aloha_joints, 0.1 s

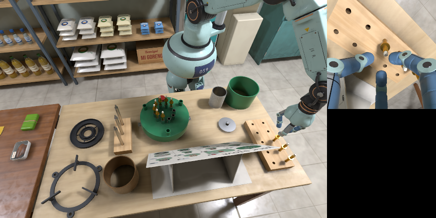R joints -1 51 78 0 47 14, 597 13 128, -1 0 -100, 98 -21 -1, 26, tips 0 -21 146, 18 10 146, -18 10 147. Torso joints 317. Base. Camera 654 -610 766, -52 30 -80, 52 86 -1
[-0.022, 0.885, 1.361, -0.006, 0.826, 0.242, 0.18, 0.000, -0.021, 0.146, 0.018, 0.010, 0.146, -0.018, 0.010, 0.147, 0.317, 0.000, 0.000, 0.000]

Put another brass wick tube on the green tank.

[-0.026, 0.906, 1.337, 0.001, 0.825, 0.235, 0.18, 0.000, -0.021, 0.146, 0.018, 0.010, 0.146, -0.018, 0.010, 0.146, 0.317, 0.000, 0.000, 0.000]
